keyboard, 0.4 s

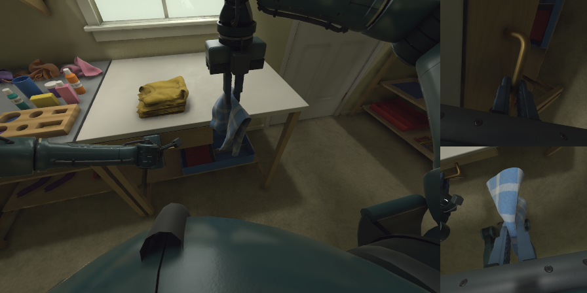R 29 228 359, 0 100 0, 97 0 24, 12. L -235 510 430, -15 71 69, 16 70 -69, 12. Base. Head -14 49. Camera 1226, 0 75 66, 100 0 0

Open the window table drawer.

R> x5 L> d9 s36 x12
